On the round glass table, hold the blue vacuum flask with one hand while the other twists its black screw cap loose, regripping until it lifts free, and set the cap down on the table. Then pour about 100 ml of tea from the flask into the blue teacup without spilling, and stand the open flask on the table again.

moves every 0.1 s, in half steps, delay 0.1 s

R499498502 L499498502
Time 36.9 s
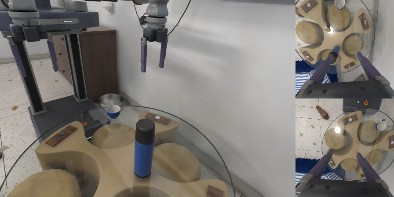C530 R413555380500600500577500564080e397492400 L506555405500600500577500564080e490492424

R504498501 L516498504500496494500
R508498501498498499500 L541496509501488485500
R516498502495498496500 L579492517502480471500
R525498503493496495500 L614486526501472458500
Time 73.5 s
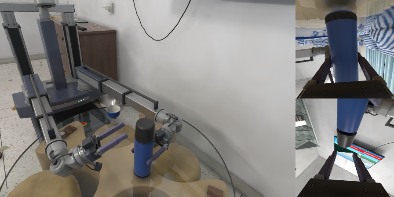C530 R485597363584455529469503595061e417626365 L498633365433511426574500433072e521626428

R504504500502498505500
R526500510
R551498519
R566496525
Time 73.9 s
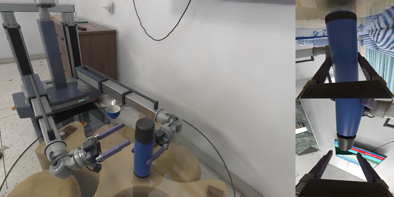C530 R490599364585457529467500594080e421626366 L498633365433511426574500433072e521626428

R567496525
R560496522
R551498519
R536498513
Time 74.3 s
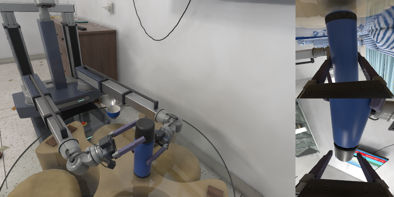C530 R501599368585457529467500595080e432626369 L498633365433511426574500433072e521626428

R526498512
R512498507
hold
hold
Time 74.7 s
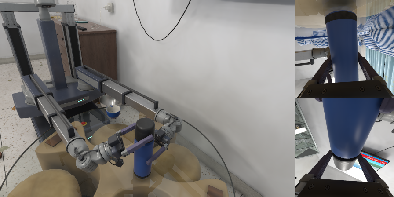C530 R505599370585457529467500594080e435626370 L498633365433511426574500433072e521626428

R500498500500500500460
R500496500500500500460
R500496500500500500460
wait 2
R498498499500500500460
R500498500500500500490
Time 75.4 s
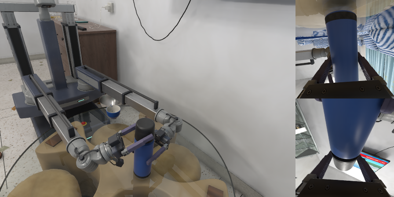C530 R505599370585457530467500594072e435626370 L498633365434511426574500433072e521626428

R500498500500500500490
R498494499501500498490
R498490499501500496500
R498486499502500494500
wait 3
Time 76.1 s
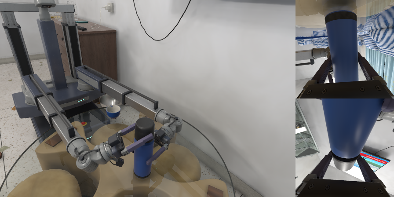C530 R505598370584455529467500594072e435626370 L498633365433510426574500433072e521626428

hold
hold
hold
R497486501502500494500
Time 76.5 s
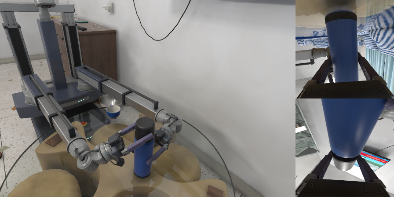C530 R505597370584454529467500594072e435626370 L498633365433510426574500433072e521626428

R497472501502500488500
R494456500506500479500
R490446498508500473500
R488436498512500468500
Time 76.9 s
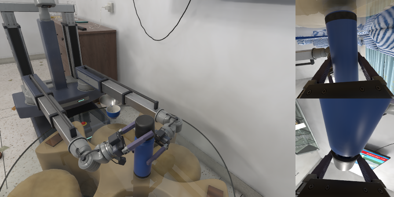C530 R504592369579445528467500594072e437626371 L498632365434511426574500433072e521626428

R482436496513500466500
R465456496508500478500
R442478495500504489500
R413494493483516494500
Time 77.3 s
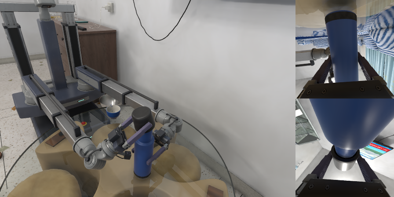C530 R500584368570432524467500595072e437626372 L498632365433510426574500433072e521626428

R396502493469528493500 L498498499
R401510491453540493500
R417518493445544494500
R439528492439546498500
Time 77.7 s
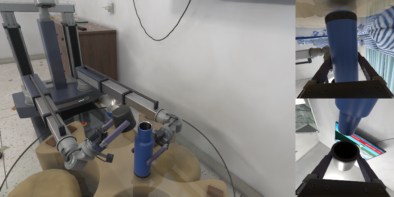C530 R480586367573436525492528596072e419626371 L498633365433510426574500433072e521626428

R451534494438544500500
R461538496435542501500
R468540494435538501500
R474542495434536501500
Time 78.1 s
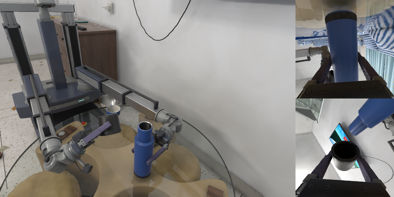C530 R472592366580446528514561578072e407626368 L498632365433510426574500433072e521626428

R478542496432534500500
R484540498430532499500
R488540498430530497500
R493542497429528497500
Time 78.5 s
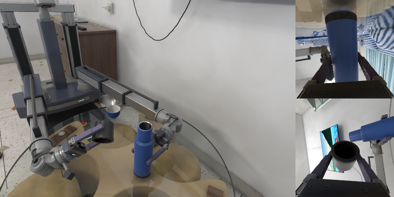C530 R468601365586460531528589537072e400626367 L498632365433511426574500433072e521626428

R496542499429526497500
R498542499427522496500
R502544501427520496500
R504546500426516498500
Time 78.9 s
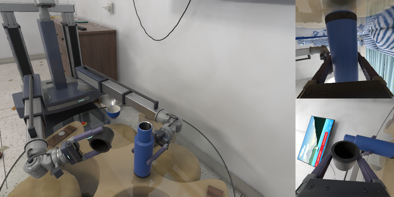C530 R467609364591474532532594486072e398626365 L498632365433511426574500433072e521626428

R506546500424514497500
R509546499424512497500
R511548500424510497500
R512552502423506499500
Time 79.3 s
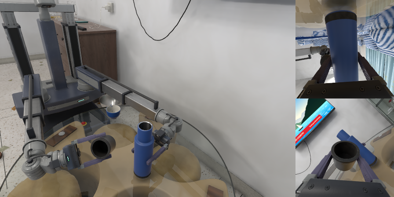C530 R469620364594490533530570435072e398626365 L498632365433511426574500433072e521626428

R514554503423502501500
R514558503423500501500
R513562500424496504500
R510570502426492509500
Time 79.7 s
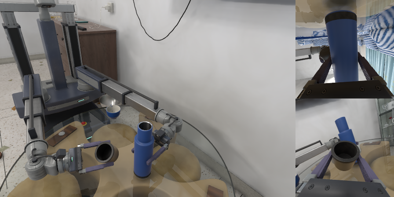C530 R472631364594508533530528409072e400626365 L498632365433511426574500433072e521626428

R508576501430490515500
R506566502453494517500
R502550501476498519500
R500540500491500518500
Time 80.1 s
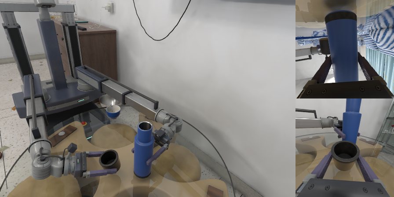C530 R473644364590529531533500406072e403626366 L498632365433511426574500433072e521626428

R498536499494500517500
R499528502495500513500
R499520502496500509500
R500510500498500506500
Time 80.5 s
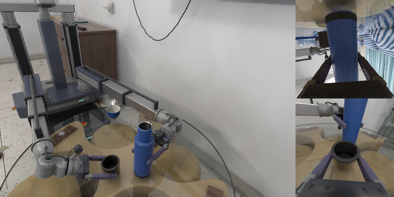C530 R473650364587538530533500406072e405626367 L498632365433511426574500433072e521626428

R498502499
hold
hold
R500498500500500500510
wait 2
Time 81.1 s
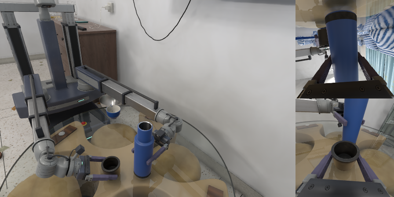C530 R473651364587540530533500406072e405626366 L498632365433511426574500433072e521626428

hold
hold
hold
R490498498 L499492502497500501500
R473498492 L500480504494500504500
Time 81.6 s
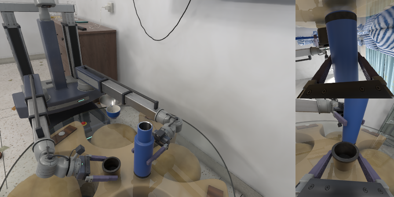C530 R473651364587540530533500406080e405626366 L498632365433510426574500433072e521626428

R451492484501500498500 L499468525490496509500
R430482476502500494500 L495460560488488510500
R420468474505500487500 L491466597487482506500
R416452473508500479500 L487476621488478498500
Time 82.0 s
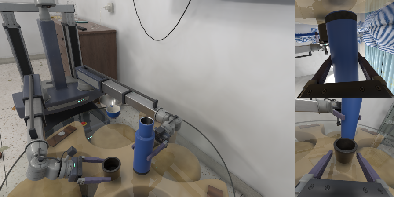C530 R463649361588537530533500406080e394626363 L498628372437503423577500437072e517626440

R427452477508500479500 L488488630486478486500
R441462480506500485500 L486494634482476474500
R462478488 L488494628477478464500
R481490495501498496500 L487494619477480459500
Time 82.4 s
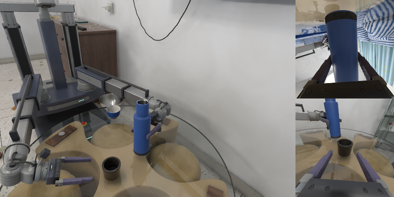C530 R450642356591526532533500405080e382625359 L495626397450500413585484451072e504625469

R494494498 L490494612477480457500
L490496605480482456500
L490496596483484455500
L490498588483486453500
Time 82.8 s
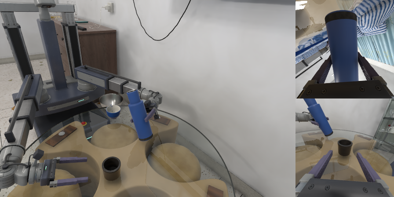C530 R448641356591525532533500406080e381626358 L493626419462500408582453466072e494626491

L493502583486486452500
L495508577490486452500
L493512570493488450500
L491514563496492449500
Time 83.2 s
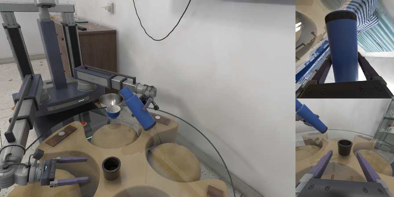C530 R448641356591525532533500406080e381626358 L492628435472503404564426479072e486626506

L493514553496494449500
L497512544496496449500
L498508529496498454500
L499504515495502462500
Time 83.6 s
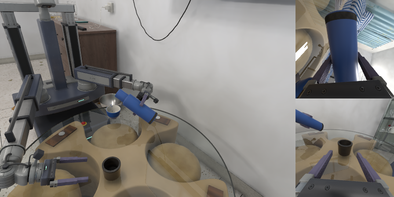C530 R448641356591525532533500406080e381626358 L491631445478508403536408484072e481626514

L499500504496502475500
hold
hold
hold
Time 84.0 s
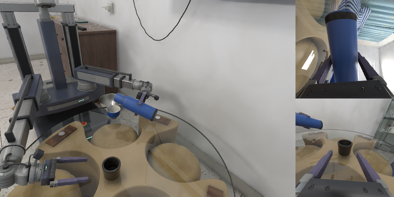C530 R448641356591525532533500406080e381626358 L491632446478509403523404486072e481626515

hold
hold
hold
L501496503
